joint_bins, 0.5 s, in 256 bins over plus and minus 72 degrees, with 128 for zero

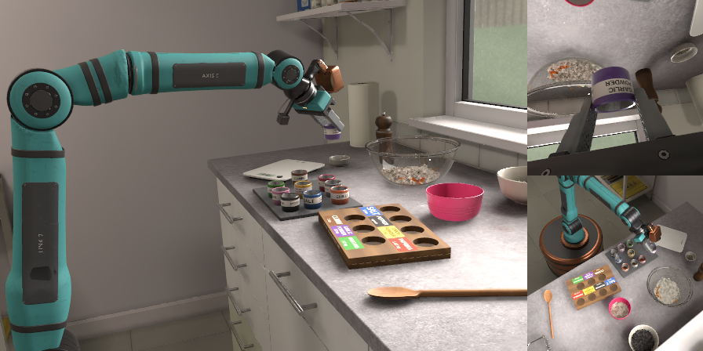R joints 9 3 91 13 43 -18, 839 -90 178, 70 4 -71, -6 100 0, 44. Camera -75 -1156 410, 52 81 -25, 83 -56 -7

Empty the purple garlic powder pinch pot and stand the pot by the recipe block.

135 146 105 133 135 120 83
